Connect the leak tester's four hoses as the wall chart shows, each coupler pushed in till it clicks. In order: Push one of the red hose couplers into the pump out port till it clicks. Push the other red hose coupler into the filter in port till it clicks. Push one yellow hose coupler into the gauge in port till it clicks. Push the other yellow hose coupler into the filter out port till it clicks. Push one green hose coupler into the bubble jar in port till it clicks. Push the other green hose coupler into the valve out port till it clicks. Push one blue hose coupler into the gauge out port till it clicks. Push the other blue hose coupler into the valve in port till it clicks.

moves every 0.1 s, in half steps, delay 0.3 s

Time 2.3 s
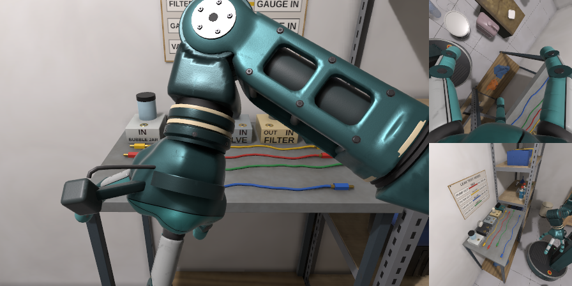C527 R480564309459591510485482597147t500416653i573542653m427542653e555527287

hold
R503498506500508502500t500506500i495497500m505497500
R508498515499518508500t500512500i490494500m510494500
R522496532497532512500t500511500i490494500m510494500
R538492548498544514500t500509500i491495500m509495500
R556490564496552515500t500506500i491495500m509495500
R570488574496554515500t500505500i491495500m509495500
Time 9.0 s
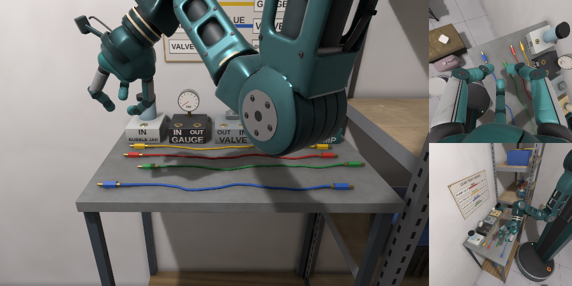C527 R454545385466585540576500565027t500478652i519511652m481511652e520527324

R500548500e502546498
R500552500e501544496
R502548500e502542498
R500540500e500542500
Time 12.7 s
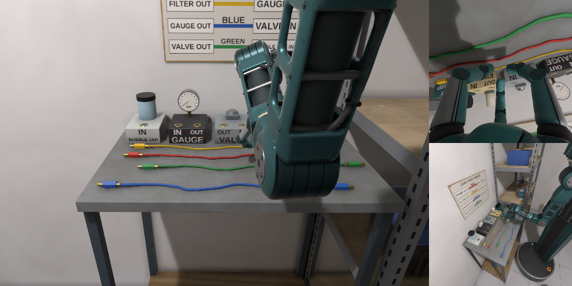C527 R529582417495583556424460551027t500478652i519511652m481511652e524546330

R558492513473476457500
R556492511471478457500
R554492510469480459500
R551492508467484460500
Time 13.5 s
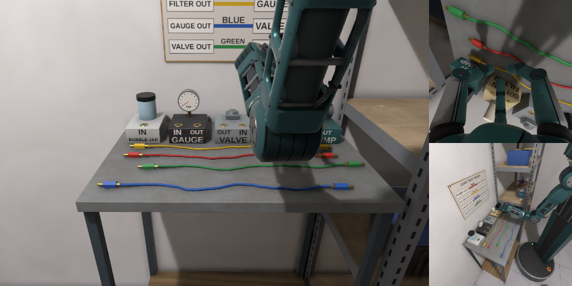C527 R555579421532592524406528519027t500478652i519511652m481511652e524542346

R522516501481498480500
R512512499491500491500
hold
R500500500500500500500
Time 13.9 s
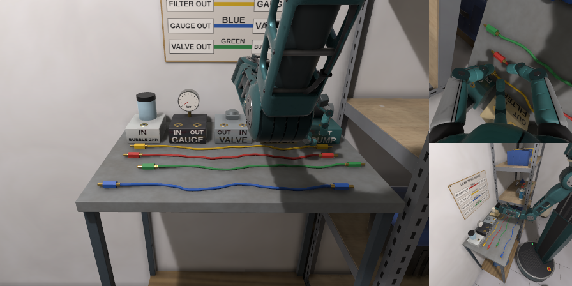C527 R564580421554584503416554502027t500478652i519511652m481511652e523538354

hold
hold
hold
hold
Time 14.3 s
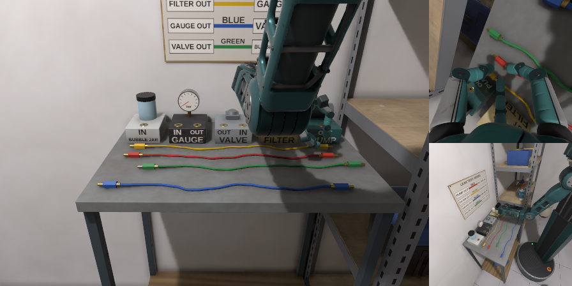C527 R566581421557582500418557500027t500478652i519511652m481511652e523537356

R516516498
R530532498
R532538500
R524532501
R516526500
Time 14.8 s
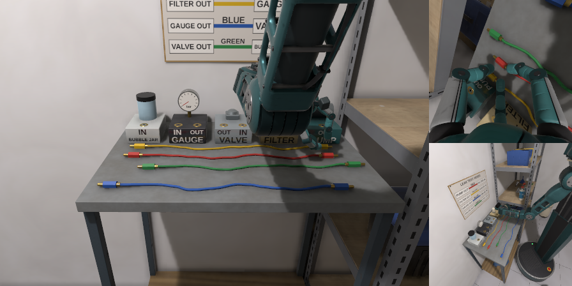C527 R568583421557582500418557500027t500478652i519511652m481511652e523537356

R510520499t500503500i498499500m502499500
R504512500t500505500i496498500m504498500
R502506500
R500502500t500505500i496498500m504498500
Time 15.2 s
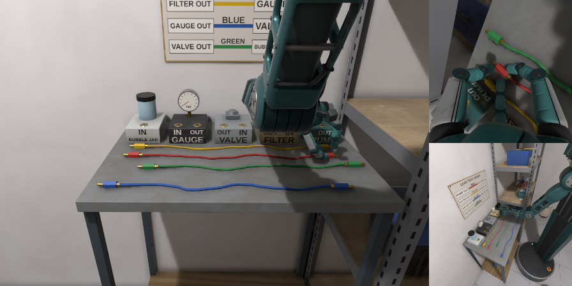C527 R573590421557582500418557500027t500478652i519511652m481511652e525536357

R500504500t500505500i496498500m504498500
Rt500505500i496498500m504497500
R500504500t500505500i501500500m499500500
Rt500505500
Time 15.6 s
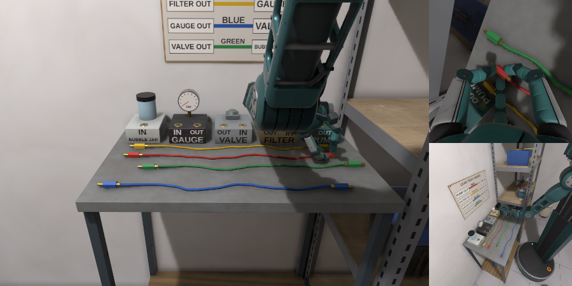C527 R573591421557582500418557500017t500484652i515509653m485509653e526536358

R500506500t500503500
R500504500t500504497i490494496m510494496
R500502500t500504497i490494496m510494496
R500498500i491495496
R500496500
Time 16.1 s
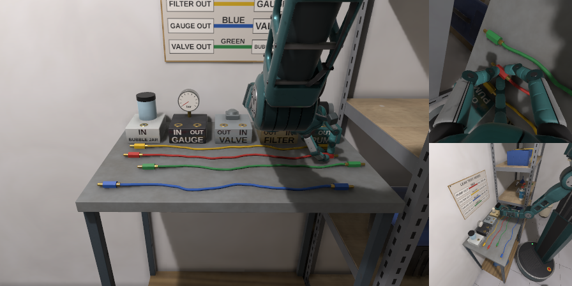C527 R573591421558582500418558500014t500489653i515509653m485509653e526536358

R500494500
R500494498
R500490500t500501499i493496496m507496496
R500492500t500502499i492495496m508495496
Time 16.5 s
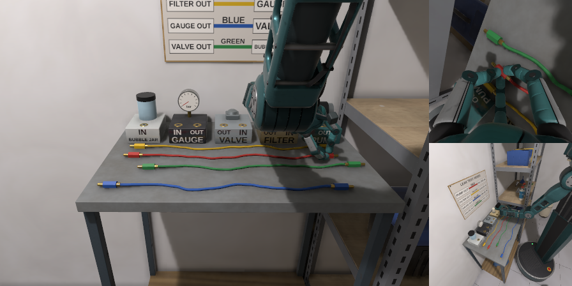C527 R573591421557582500418557500006t500493650i512507652m489507652e526536358

Rt500503499i491495495m509495495
Rt500503499i490494495m510494495
Rt500503499i488493494m511494494 B500500500
Rt500503498i487493493m512493493
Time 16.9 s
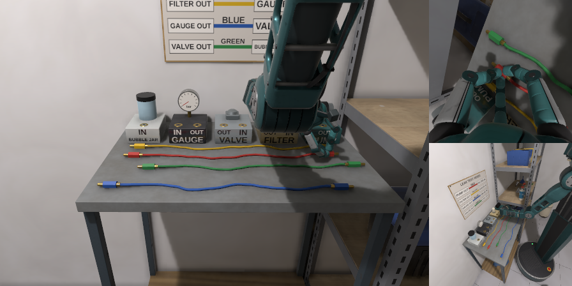C527 R573589421557582500418557500005t500494649i512507652m489507652e526536357

Rt500503498i486492492m513492492
Rt500503498i486492491m514492491
Rt500504498i485491490m515491490
hold
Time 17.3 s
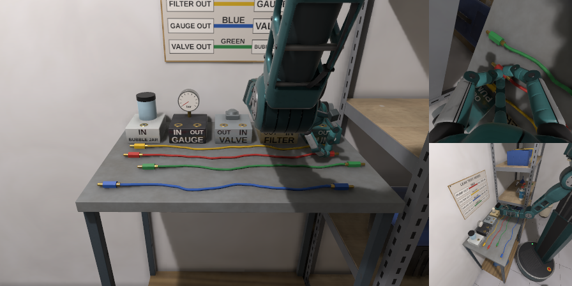C527 R573589421557582500418557500003t500497648i511507652m489507652e526536357

Rt500505497i483490489m517490489
Ri482489488m518489488
Rt500506496i481489487m519489487
R500494502i480488486m520488486
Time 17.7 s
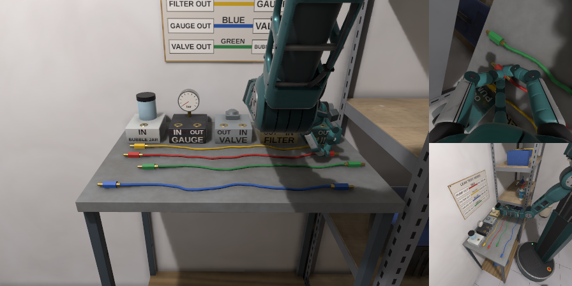C527 R573589421557582500418557500001t500498648i511507652m489506652e526536357

R499476506505504505500t500506496i479488486m521488486
R499458512509510511500t500507496i478487485m522487485
R500456518514516516500i478487484
R501462524517520522500
R501470526519520524500m522487484
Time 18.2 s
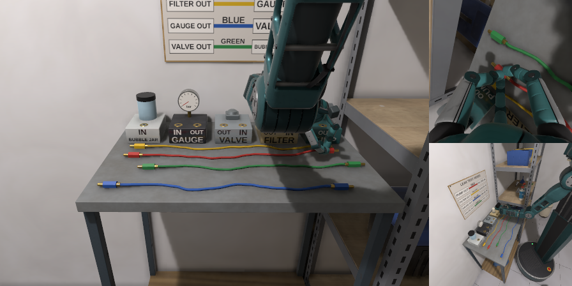C527 R573586422555583501417555503001t500499647i511506652m489506652e526536357

R503476526519520524500
R505480524521520526500
R507482521521518526500
R506484519519518526500
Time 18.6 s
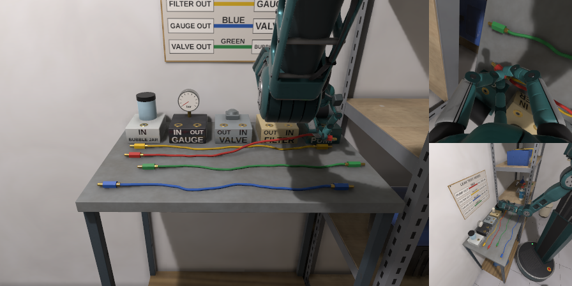C527 R573579427542591505411540520001t500500647i511507652m489506652e528534361

R506484519521518526500
R506484517521518526500
R508486515519516526500
R510488515520516528500
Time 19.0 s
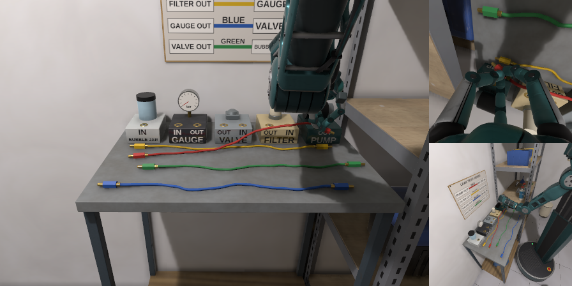C527 R573575432526596514409519538001t500500647i511507652m489506652e533531365

R508488515522516528500
R508488513520516528500
R509488511520516528500
R509490511519518526500
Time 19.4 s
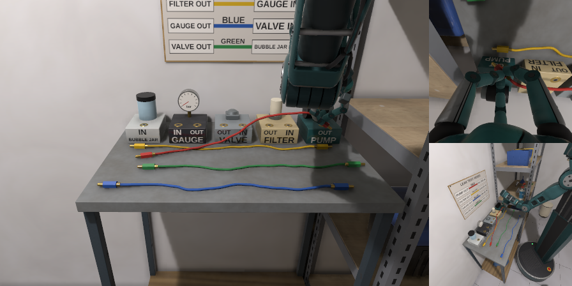C527 R575573436509596527413495550001t500500647i511507652m489506652e538529366

R509492511519518526500
R509490511520516528500
R509490509522516528500
R509492509520516528500
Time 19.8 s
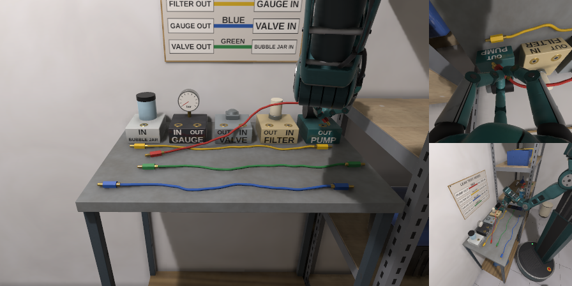C527 R576570439496591540423471557001t500500647i511507652m489506652e543529365

R509496507520516528500
R509496507520516528500
R507498507520516528500
R507500507520516530500
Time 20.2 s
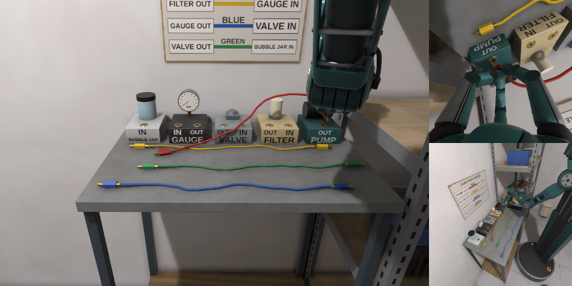C527 R578568442484582554439448560001t500500647i511507652m489506652e548529363

R507502505520514530500
R509506505520516528500
R506510503517514526500
R504516501513512521500
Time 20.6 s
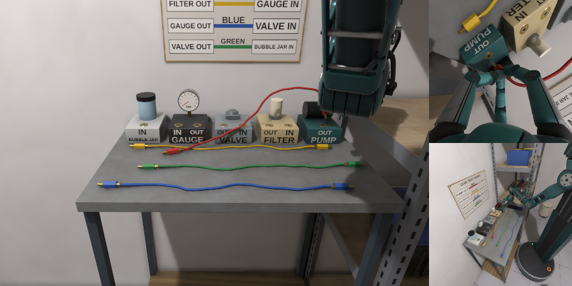C527 R579568443475569568459429557001t500500647i511507652m489506652e552530360

R502516502510508513500
R500510500
hold
R500500500500500500500
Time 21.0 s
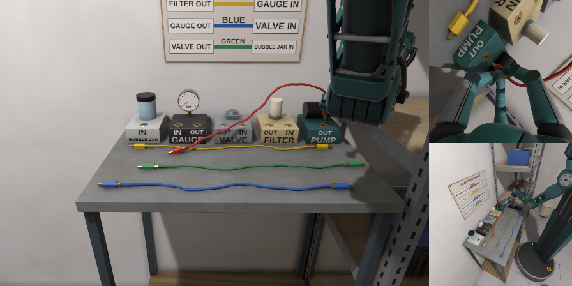C527 R580570445471556578477417551001t500500647i511507652m489506652e554531356

hold
hold
hold
R501506494496500500500
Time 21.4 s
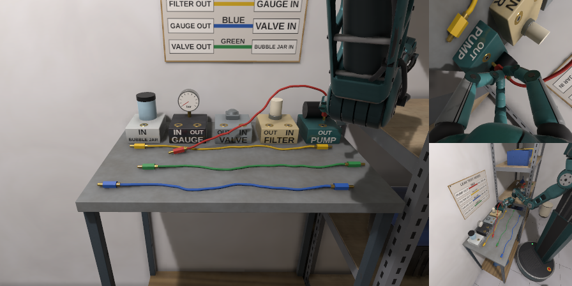C527 R580571445471555579479416550001t500500647i511507652m489506652e554532355

R501512490494502501500
R501516494
R500514498498500500500
R500510502
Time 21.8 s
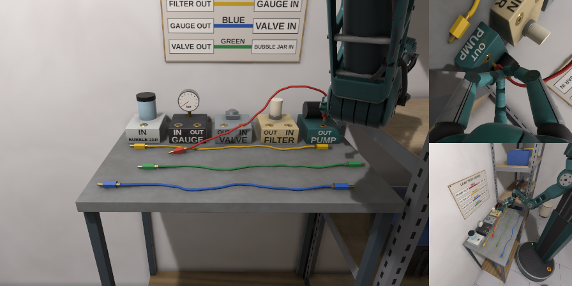C527 R580572444471556578479417552001t500500647i511507652m489506652e555532355

R501506506
R499504506
R499502506
R501502506
